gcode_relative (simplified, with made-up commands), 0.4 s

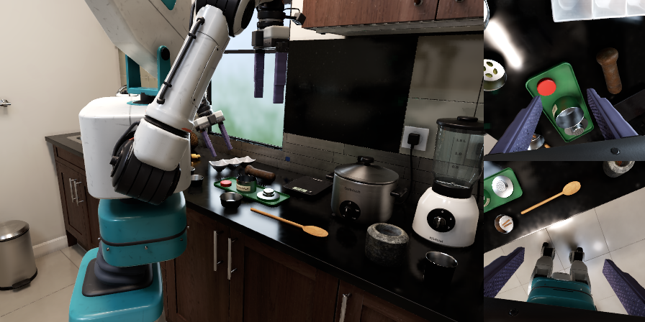R 371 30 432, 0 0 -100, 0 -100 0, 128. L 380 561 143, 34 -28 -90, 92 31 25, 74. Base. Camera 45 -776 511, 29 91 -29, 95 -30 2

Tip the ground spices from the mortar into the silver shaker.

T2 G91 G1 X41.9 Y-104.7 Z9.6 A4.8 B-11.8 C-22.1 S86.5
